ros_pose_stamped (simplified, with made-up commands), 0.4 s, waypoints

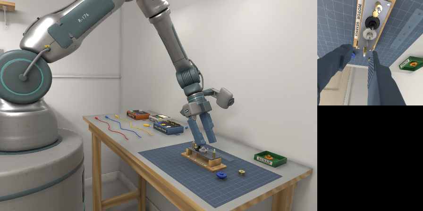R 601 -104 91, 13 -45 -88, 99 3 13, 37. Base. Camera 35 -643 344, 52 84 -17, 85 -52 4
pose: {position: {x: 0.6006, y: -0.1042, z: 0.0912}, orientation: {x: 0.687, y: 0.686, z: -0.115, w: 0.211}}
gripper: {position: 0.0372}
base: {forward: 0.0000, left: 0.0000, turn_left: 0.000}

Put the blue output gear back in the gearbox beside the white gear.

pose: {position: {x: 0.5778, y: -0.1945, z: 0.0789}, orientation: {x: 0.689, y: 0.683, z: -0.112, w: 0.215}}
